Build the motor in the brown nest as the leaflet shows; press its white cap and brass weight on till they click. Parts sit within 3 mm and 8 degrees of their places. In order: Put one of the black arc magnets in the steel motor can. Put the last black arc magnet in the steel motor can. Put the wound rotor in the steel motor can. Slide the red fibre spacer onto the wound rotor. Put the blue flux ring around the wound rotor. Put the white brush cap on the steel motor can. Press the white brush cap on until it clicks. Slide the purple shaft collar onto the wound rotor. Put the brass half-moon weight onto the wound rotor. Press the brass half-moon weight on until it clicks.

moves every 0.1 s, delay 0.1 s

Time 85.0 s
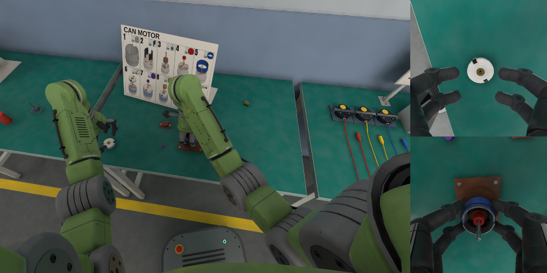C558 R485659351500600500519500598037t519473646i518526647m482526647r482473647e524621289 L402662349500600500528500596047t519532631i518468630m482468630r482531631e432613279

Ri500507500m500507500r500494500
Rt500496500i500505500
hold
Ri500501500
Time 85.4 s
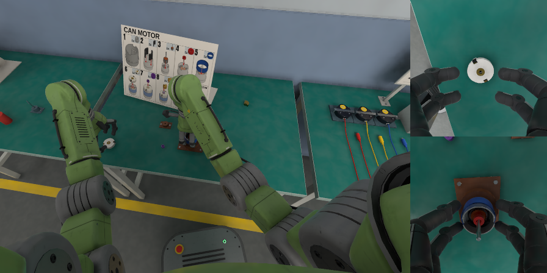C558 R485659351500600500519500598049t519468646i518532647m482533647r482467647e524621289 L402662349500600500528500596047t519532631i518468630m482468630r482531631e432613279

Rt500499500
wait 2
Rt500498501i500502501m500502501r500498501
Rt500488504i500512503m500512503r500488503
Rt500474503i500527503m500526503r500474503
Rt500468500i500535500m500533500r500465500
Rt500473497i500529497m500529497r500470497
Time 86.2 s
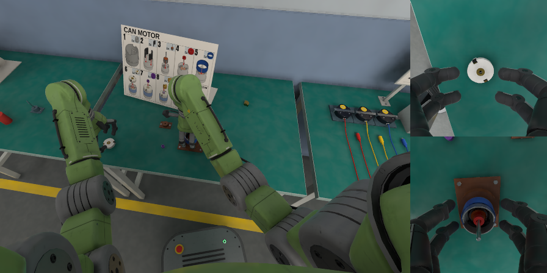C558 R485659351500600500519500598074t519454650i518545650m482545650r482456650e524621289 L402662349500600500528500596047t519532631i518468630m482468630r482531631e432613279

Rt500484497
Rt500492498r500493498
hold
hold
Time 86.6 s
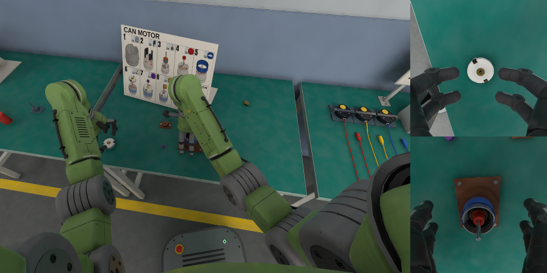C558 R485659351500600500519500598126t519427647i518573647m482573647r482427647e524621289 L402662349500600500528500596047t519532631i518468630m482468630r482531631e432613279

hold
R501493499t499509500i500495500m500495500r500505500 L500506501
R501485499t499513500i500489500m500489500r500511500 L499513502
R502479500501499500500t500512500i500489500m500489500r500511500 L499516502
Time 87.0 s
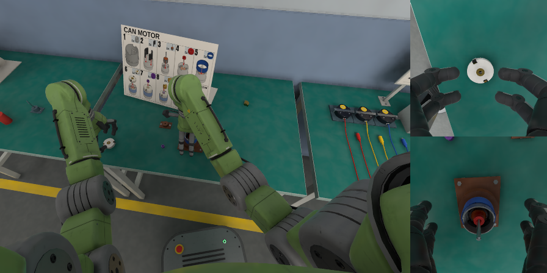C558 R486658351500600500519500598126t519428647i518572647m482572647r482427647e524620289 L402663349500600500528500596047t519532631i518468630m482468630r482531631e431613279

R503476502502496500500t500508499i500490499m500490499r500510499 L499515501
R509476506505488502500t500506500i500490499m500490499r500510499 L500514500
R516478512508479503500t500505500i500489500m500489500r500510500 L501511499t500498500i500503500m500503500r500497500
R523483517512470502500t500505500i500488500m500488500r500511500 L501505499t500496500i500505500m500505500r500495500
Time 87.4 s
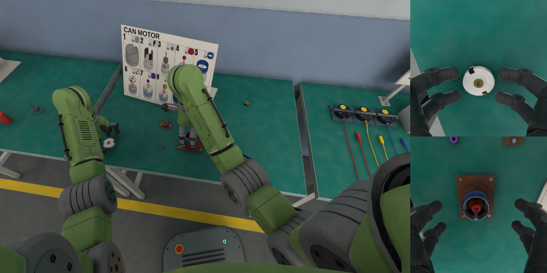C558 R487649353499600504511496599100t518442646i518557647m482558647r482442647e525615289 L401670350500600500528500596047t519532631i518468630m482468630r482531631e431616279

R528487521515465501500t500506500i500488498m500488498r500512499 Lr500495500
R530492523515462498500t500507500i500488494m500488494r500511496 L501499500t500494500i500505500m500505500r500495500
R530495525515462495500t500508500i500487487m500487487r500512489e515505497 Li500505500m500505500r500495500
R530497526514462492500t500508498i500488486m500488486r500513485e513502499 Li500505500m500505500r500495500
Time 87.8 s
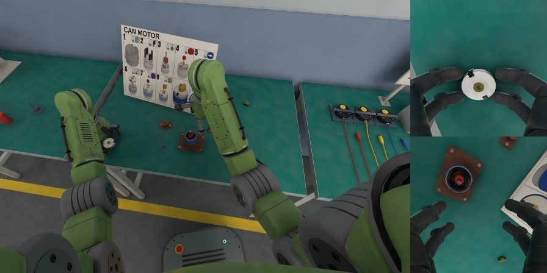C558 R497643361492598520465478591077t518449647i518542644m482542644r482456645e531618287 L401671350500600500528500596038t519527631i518473630m482473630r482526631e431617279

R531499526513463490500t500509494i500490490m500490490r500511488e512501502 Lt500498500i500505500m500505500r500495500
R533501527511463487500t500509491i500497496m500497496r500509494e510499506 Lt500498500i500505500m500505500r500495500
R534502529509463485500t500510488i500497499m500497499r500503498e509496509 Lt500497500i500499500m500500501r500500499e500500501
R535503531507463484500t500511490i500496500m500496500r500504500 Lt500496500i500499500m500499500r500501500
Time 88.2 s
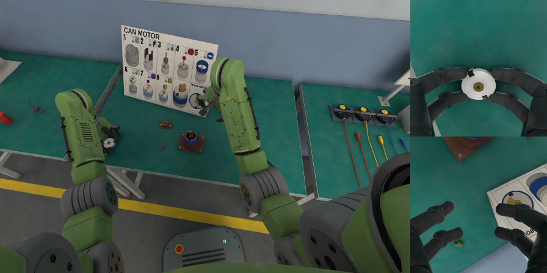C558 R510643373490594532421473555053t518461641i518529631m482529631r482471631e536619287 L401672350500600500528500596029t519523631i518478631m482478631r482522631e431617279

R537505533505463483500t500509493r500502500 Lt500501499i500501499m500501499r500499499
R539508535502464484500t500504499i500498499m500498499r500502499 Lt500500498i500506498m500506497r500495498
R541510537499465485500t500497503i500495498m500495498r500506498 Lt500498498i500509497m500508497r500492497
R543514539496470488500t500497500i500500499m500499500r500501500 Li500507498
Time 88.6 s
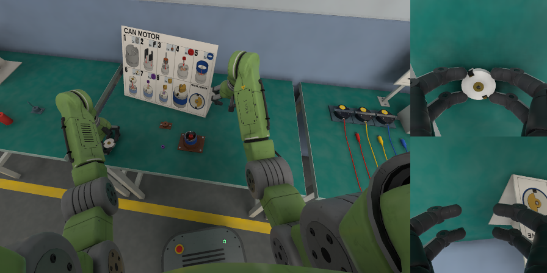C558 R525646387494594534400492505038t518472631i518526631m482526631r482474631e540616294 L401672350500600500528500596028t519523630i518478630m482478630r482522631e431617279

R543518539493477491500t500501498i500501501r500499501
R539523535491487496500i500502501m500502501
R533525529492495499500
R521523518495499501500t500503500 Lt500497499r500492497
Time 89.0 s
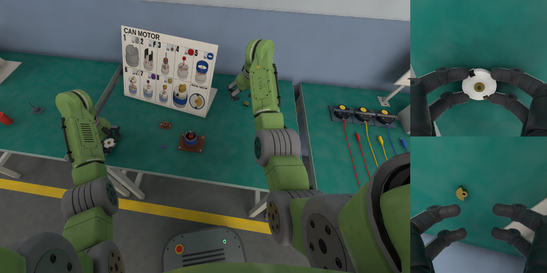C558 R542654402496597522404503471039t518471631i518526631m482525631r482475631e545606312 L401672350500600500528500596026t519522630i518480630m482480630r482521630e431617279

R511517508497500501500t500503500
R503509501 Li500506498
Lm500506498
hold
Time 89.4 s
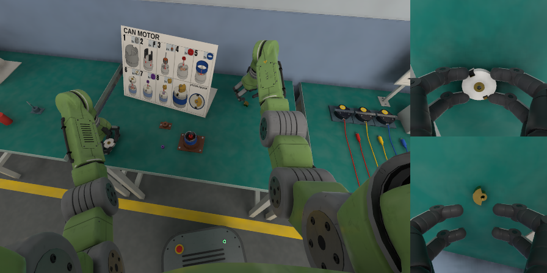C558 R548662407494599516405499469036t518474631i518526631m482526631r482474631e548602319 L401672350500600500528500596026t519522630i518480630m482480630r482521630e431617278

Li500507497r500492497
Lt500497498
hold
Lr500491496
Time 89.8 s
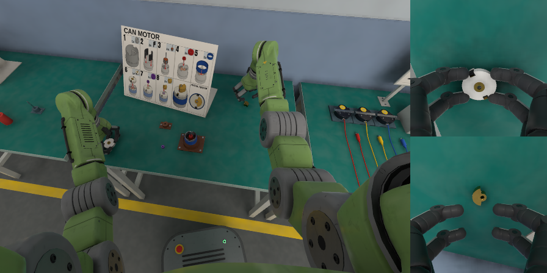C558 R548662407494598517405500469036t518474631i518526631m482526631r482474631e548602319 L401672350500600500528500596025t519521630i518480630m482480630r482521630e431617279

R499499498 Lt500497499m500507498
hold
hold
hold
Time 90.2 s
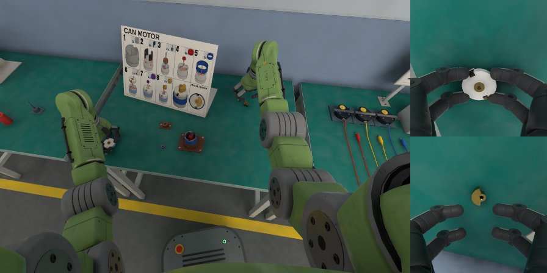C558 R548662407494598517405500470036t518474631i518526631m482526631r482474631e548602319 L401672350500600500528500596025t519521630i518480630m482481630r482521630e431617279

L500494499
L501489499
L504481499500502500500
L510475499500506500500
L523469499500516500500
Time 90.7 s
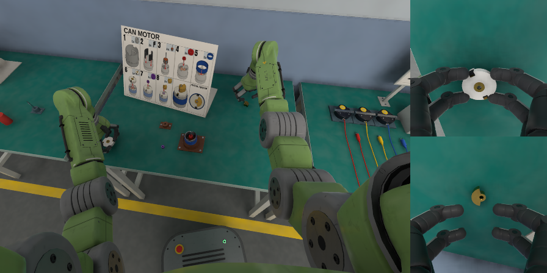C558 R548662407494598517405500470036t518474631i518526631m482526631r482474631e548602319 L402668350500600500529500596025t519521630i518480630m482481630r482521630e431616279

L537466500500525500500
L548469500500532500500
L555474501499536500500
L558479501499538500500
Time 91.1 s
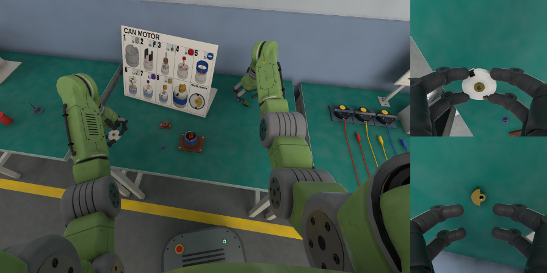C558 R548662407494598516405500470036t518474631i518526631m482526631r482474631e548602319 L415655350500600501557499582025t519521630i518480630m482481630r482521630e437610277

L559482501499539500500
L560486500499540499500
L561488500500540499500
L560490500500540499500e519495504
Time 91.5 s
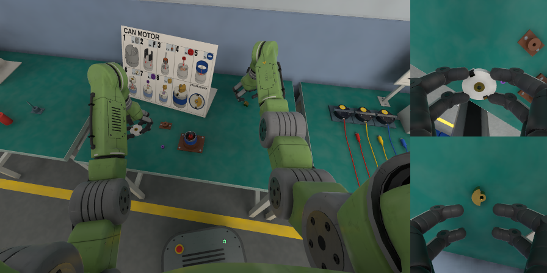C558 R547662407494598516405500470036t518474631i518526631m482526631r482474631e548602319 L439648350499600500592501540025t519521630i518480630m482481630r482521630e445604275

L560492500500540500500
L560493501500540499500
L559495501500539499500
L553499500500536499500
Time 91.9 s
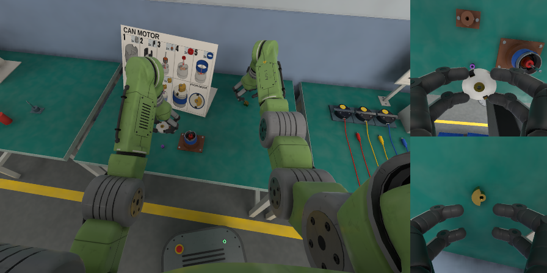C558 R547661407494598517405500470036t518474631i518526631m482526631r482474631e548602319 L464644351499600500599501484025t519521630i518480630m482481630r482521630e453601276

L544501500500530499500
L532504500500521499500
L519505500500513499500
L508504499500506499500
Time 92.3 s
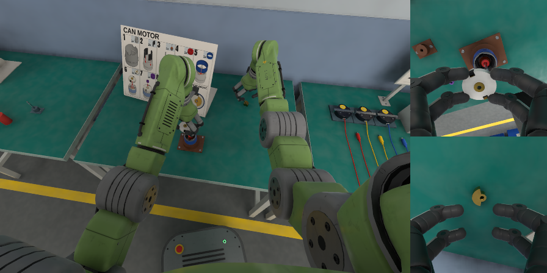C558 R547662407494598517405500470036t518474631i518526631m482526631r482474631e548602319 L482644351499600500583501444025t519521630i518480630m482481630r482521630e460599279

hold
hold
hold
hold
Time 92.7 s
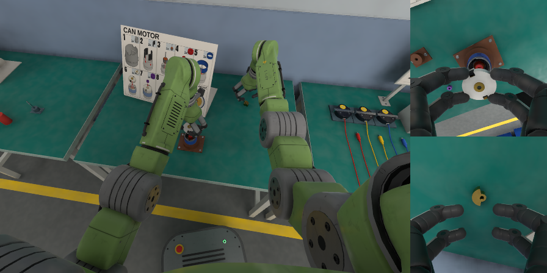C558 R547662407494598517405500470036t518474631i518526631m482526631r482474631e548602319 L485645351500600500580500439025t519521630i518480630m482481630r482521630e461599279

hold
L499500498
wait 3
L500504498
L500509498500501500500
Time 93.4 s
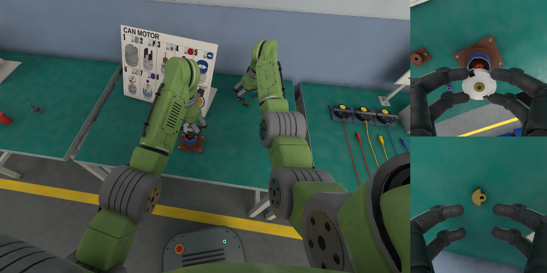C558 R547661407494598517405500470036t518474631i518526631m482526631r482474631e548602319 L485646351500600500580500440025t519521630i518480630m482481630r482521630e461599279

L500511498
L499509499
L499508499
L499509499500500498500
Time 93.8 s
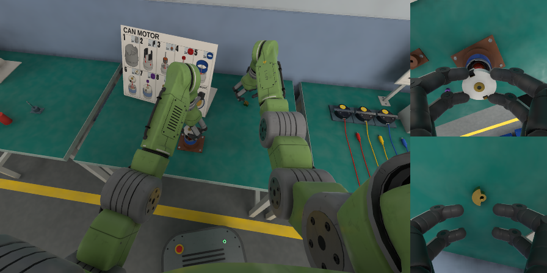C558 R547662407494598517405500470036t518474631i518526631m482526631r482474631e548602319 L485650351500600500579500439025t519521630i518480630m482481630r482521630e461601279

L499510499500500495500
L499511499499500493500
L499509499499500493500
L499507499500500495500
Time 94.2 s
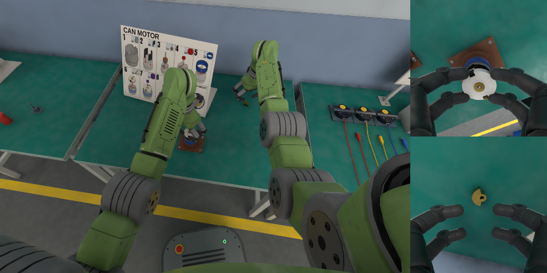C558 R547662407494598517405500470036t518474631i518526631m482526631r482474631e548602319 L485654351506600499579495439025t519521630i518480630m482481630r482521630e459605278

L497505499
L496503499
L498501499501500503500
L500501499501500506500
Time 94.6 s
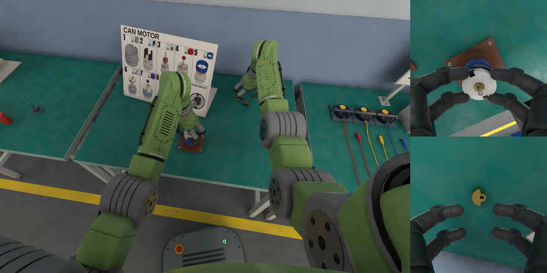C558 R547661407494598517405500470036t518474631i518526631m482526631r482474631e548602319 L484656351510599499579491439025t519521630i518480630m482481630r482521630e458606278

L501502499501500507500
L500503499501500506500
L500503498501500504500
Lt499497500i500507497m500507497r500490496
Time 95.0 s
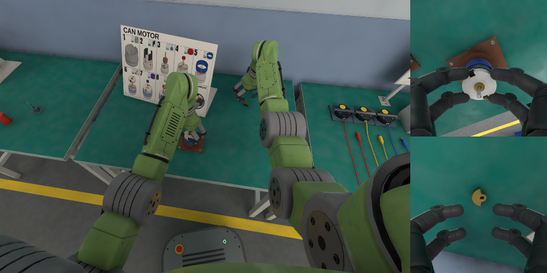C558 R547662407494598517405500470036t518474631i518526631m482526631r482474631e548602319 L484657351501600500579499439025t519521630i518480630m482481630r482521630e460606278

hold
hold
Lt500498499i500504498m500504498r500495498
Lt500500499i500501500m500501500r500500501
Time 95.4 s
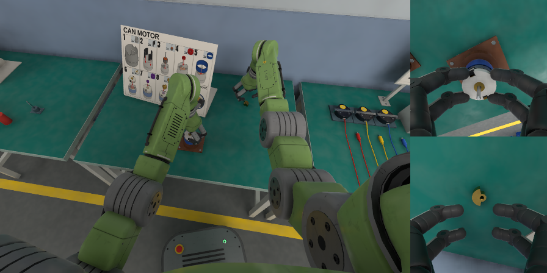C558 R547662407494598517405500470036t518474631i518526631m482526631r482474631e548602319 L485658351500600500579500439025t518522631i518480630m482481630r482521630e460606278

Lt500501499i500499500m500499500r500501500
Lt500502500i500498500m500499500r500501500
Lt500502500i500498500m500498500r500502500
Lt500503500i500497500m500497500r500503500
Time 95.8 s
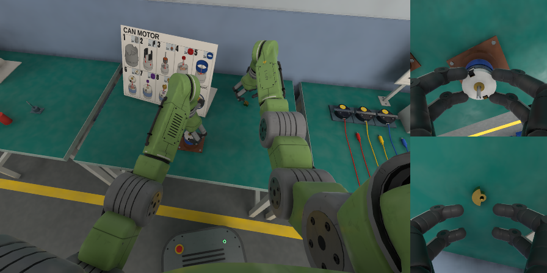C558 R547662407494598517405500470036t518474631i518526631m482526631r482474631e548602319 L485658351500600500579500439029t518523630i518478630m482479631r482523631e460606278

Lt500507500i500492500m500491500r500507500
Li500491500
Lt500503500i500495500m500495500r500504500
hold
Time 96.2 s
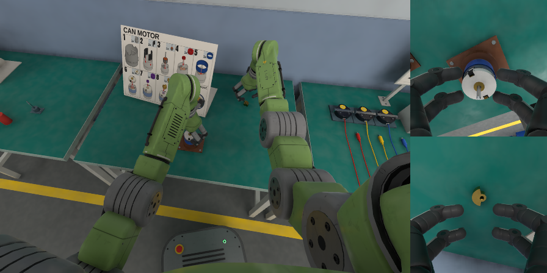C558 R547662407494598517405500470036t518474631i518526631m482526631r482474631e548602319 L485658351500600500579500439043t518530630i518471630m482471631r482529631e460606278

Li500501500
hold
L499497499
L499493499
L499489499
L500487499
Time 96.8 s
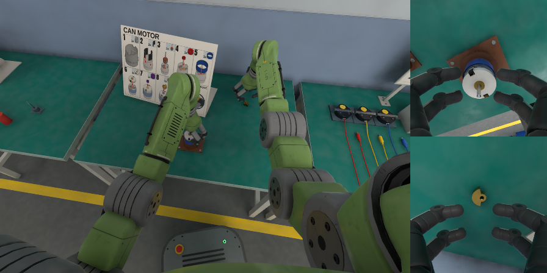C558 R547662407494598517405500470036t518474631i518526631m482526631r482474631e548602319 L484657351500600500579500439043t518530630i518471630m482471631r482529631e460606278

L500490499
L500495499
L499498499
hold
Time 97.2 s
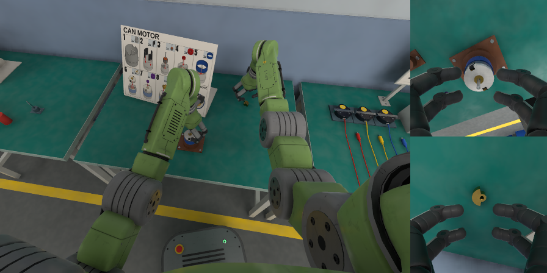C558 R547662407494598517405500470036t518474631i518526631m482526631r482474631e548602319 L485653351500600500579500439043t518530630i518471630m482471631r482529631e460604278

Lt500495500i500505500m500505500r500495500
hold
Li500505500m500505500r500495500
Lt500497500i500505500m500505500r500495500
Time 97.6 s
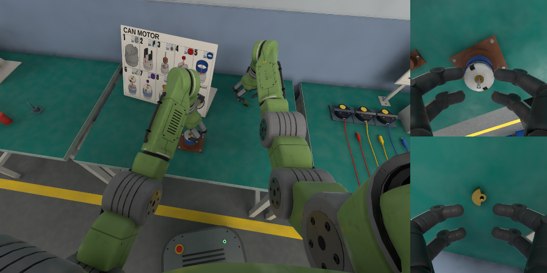C558 R547662407494598517405500470036t518474631i518526631m482526631r482474631e548602319 L485653351500600500579500439035t518525630i518475630m482475631r482525631e460604278

Li500505500m500505500r500495500
Lt500498500i500505500m500505500r500495500
Lt500497500i500505500m500505500r500495500
Lt500497500i500505500m500505500r500495500
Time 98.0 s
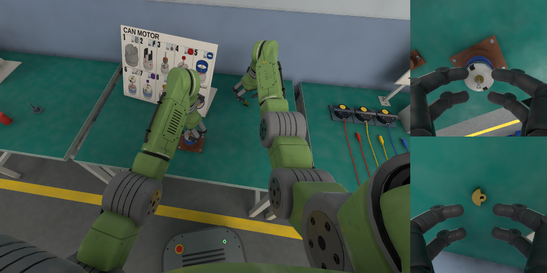C558 R547662407494598517405500470036t518474631i518526631m482526631r482474631e548602319 L485653351500600500579500439027t518523630i518480630m482480631r482520631e460604278

Lt500496500i500505500m500505500r500495500
Lt500496500i500505500m500505500r500495500
Lt500496500i500505500m500505500r500495500
Lt500496500i500505500m500505500r500495500
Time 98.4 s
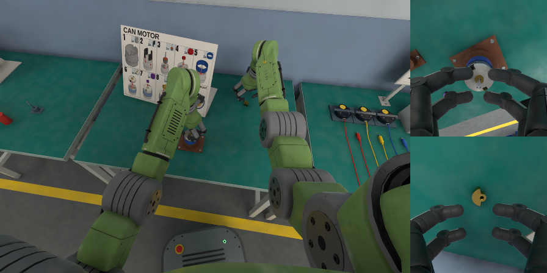C558 R547662407494598517405500470036t518474631i518526631m482526631r482474631e548602319 L485653351500600500579500439016t518518630i518486630m482486631r482514631e460604278

Lt500496500
Lt500496500
Lt500496500
Lt500500499i500502499m500502499r500498499
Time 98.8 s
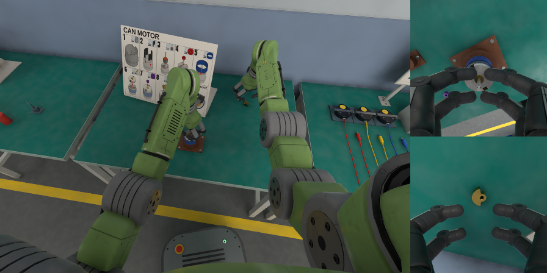C558 R547662407494598517405500470036t518474631i518526631m482526631r482474631e548602319 L485653351500600500579500439007t518513630i518490630m482490631r482510631e460604278

Lt500498498i500505497m500506497r500494497
Lt500499500i500501500m500501500r500499500
L500499499t500497500i500503499m500503499r500497499
Lt500498501i500497502m500497501r500503501
hold
L500500499
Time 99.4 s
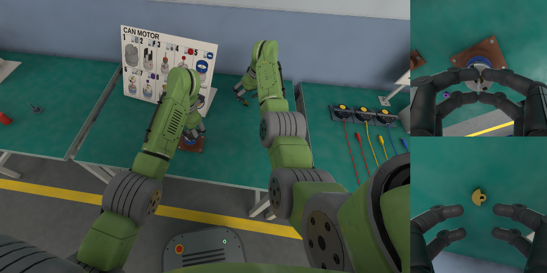C558 R547662407494598517405500470036t518474631i518526631m482526631r482474631e548602319 L485653351500600500579500439001t518510630i518493629m482493630r482507630e460604278

hold
L500500499
L499501499
hold
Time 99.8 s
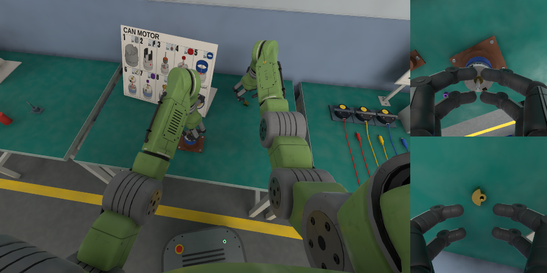C558 R547662407494598517405500470036t518474631i518526631m482526631r482474631e548602319 L485653351500600500579500439003t518510630i518490631m482490630r482510630e461604278

hold
L500500499
hold
hold
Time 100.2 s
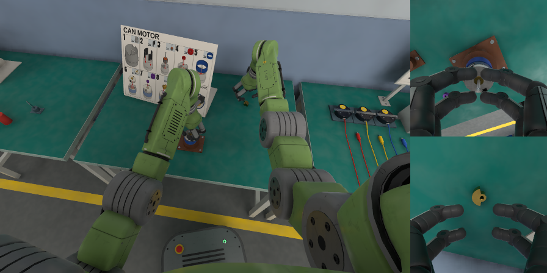C558 R547662407494598517405500470036t518474631i518526631m482526631r482474631e548602319 L485654351500600500579500439003t518510630i518490631m482490630r482510630e460604278

L499501499
L499504498
L499506498
L499506498
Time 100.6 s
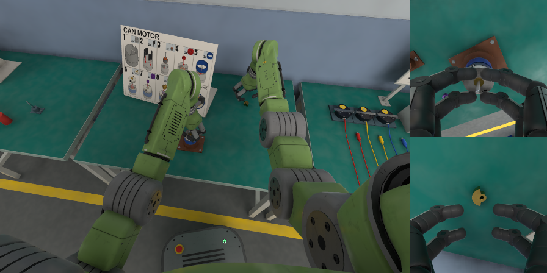C558 R547662407494598517405500470036t518474631i518526631m482526631r482474631e548602319 L485655351500600500579500439003t518510630i518490631m482490630r482510630e460604278

L499506498
L499508498r500500501
Re500500502 L499511498m500500501e500501500
L499513498t501501501
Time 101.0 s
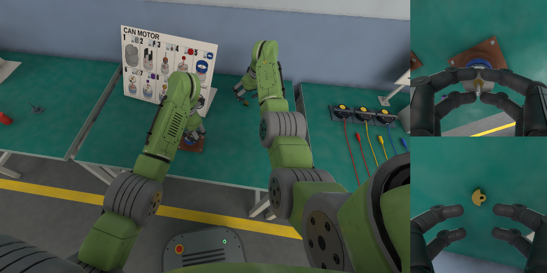C558 R547661407494598517405500470036t518474631i518526631m482526631r482474631e548602320 L485656351500600501579501439003t518509630i518490630m482490629r482510629e460606278

L498515497m500500502
L498518497
L498519497m500499502r500501502
Lt500499500i500503499m500502500r500498500
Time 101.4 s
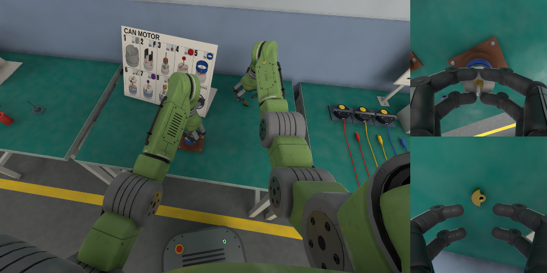C558 R547662408494598517405500470036t518474631i518526631m482526631r482474631e548602321 L485657352500600502579501439003t519509629i518491629m482490629r482510628e460605279

Lt500497499i500506498m500505499r500495499
Lt500495499i500508497m500507498r500492498
Lt500496499i500507497m500508498r500492498
L498513496i500505499m500505500r500495500
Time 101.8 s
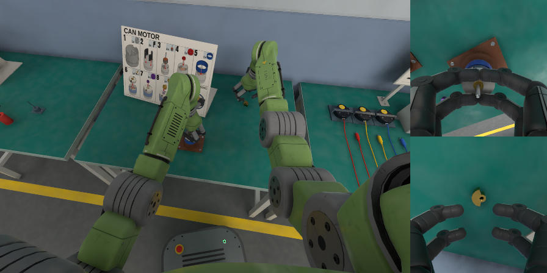C558 R547662408494598517405500470036t518474631i518526631m482526631r482474631e548602321 L485657352500600502579501439000t519507627i518494627m482493626r482506626e460606279

L498507496t500498501i500504499m500504500r500497500
L498499496i500503500m500503501r500497501
L498491496t500499501
L498482497t500500501i500501500m500501500r500499500
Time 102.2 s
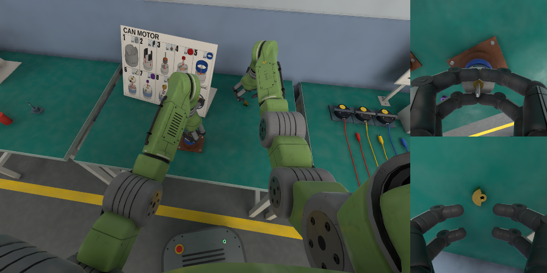C558 R547662407494598516405500469036t518474631i518526631m482526631r482474631e548602319 L485656350500600500579500439000t519507628i518494628m482494628r482506628e460605277

L497474498502499499500t500506502i500495501m500495501r500506501
L487476498505497498500t500512503i500487502m500488502r500512502
Re500498502 L471482498511493495500t500513501i500486502m500486502r500514502e484512479
L456496498515490493500t500509501
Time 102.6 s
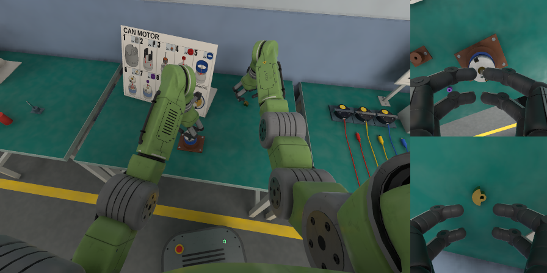C558 R547662407494598517405500469036t518474631i518526631m482526631r482474631e548602319 L481647350502600506581502441012t519515631i518487629m482487629r482513629e459602276

L449512498515488491500
L452524498513489492500
L462533498510491493500i500499500
L476532499507494495500
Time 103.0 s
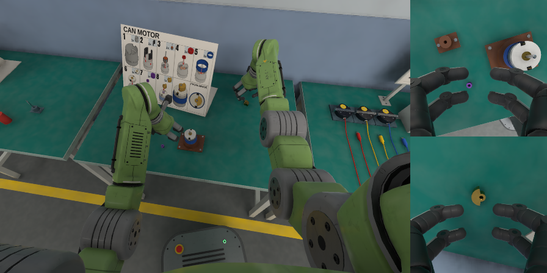C558 R548660407494598517405500469036t518474631i518526631m482526631r482474631e548601320 L463652351512596526589502455026t519521631i518479630m482479630r482521630e450613262

L488526499504497497500
L495515499
L498506499
hold
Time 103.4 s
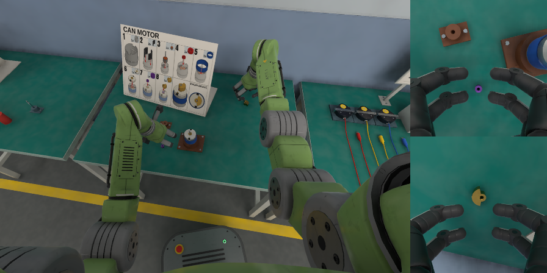C558 R547661407494598517405500470036t518474631i518526631m482526631r482474631e548601319 L458661351514594531591500458026t519521631i518479630m482479630r482521630e448619256

hold
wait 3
L501500499
hold
hold
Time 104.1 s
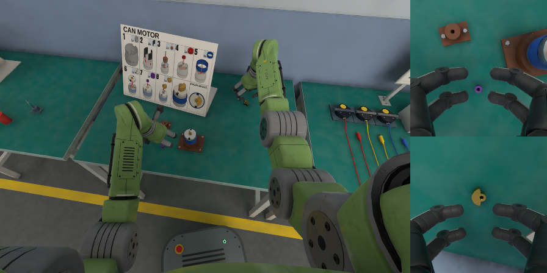C558 R547661407494598517405500470036t518474631i518526631m482526631r482474631e548601319 L458661351514594531591500458026t519521631i518479630m482479630r482521630e448619256

hold
L499505499500499500500
L499511499
L499516499
L500516499
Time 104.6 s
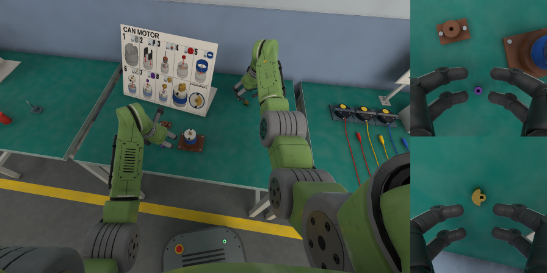C558 R547661407494598517405500470036t518474631i518526631m482526631r482474631e548601319 L458664351514594531591500459026t519521631i518479630m482479630r482521630e448620256

L500515499
L500510499501499499500
L499506498
L499502499501500500500
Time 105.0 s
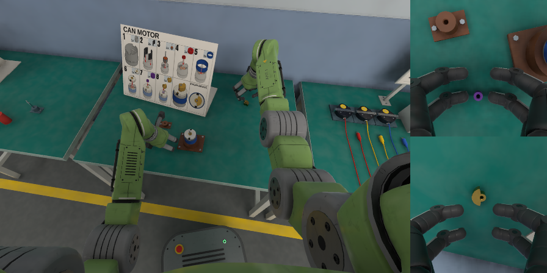C558 R547661407494598517405500470036t518474631i518526631m482526631r482474631e548601319 L458670351514594532592500460026t519521631i518479630m482479630r482521630e448622255

hold
Lt500496500i500503500m500502501r500498501
L500500499t500494500i500505500m500504501r500496501
hold
Lt500496499i500505500m500505500r500495500
